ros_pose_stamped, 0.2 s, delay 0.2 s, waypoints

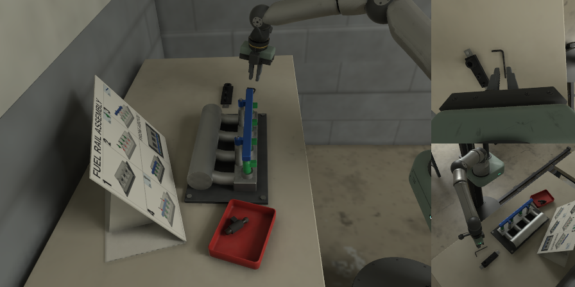R 568 -461 77, 11 -9 -99, -95 28 -13, 14. Camera 542 708 729, 12 -77 -63, -99 -10 -8
pose: {position: {x: 0.5676, y: -0.4605, z: 0.0774}, orientation: {x: -0.597, y: 0.799, z: -0.071, w: 0.016}}
gripper: {position: 0.0142}

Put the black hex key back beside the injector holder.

pose: {position: {x: 0.5375, y: -0.4352, z: 0.1610}, orientation: {x: -0.581, y: 0.776, z: -0.240, w: 0.058}}
gripper: {position: 0.0975}
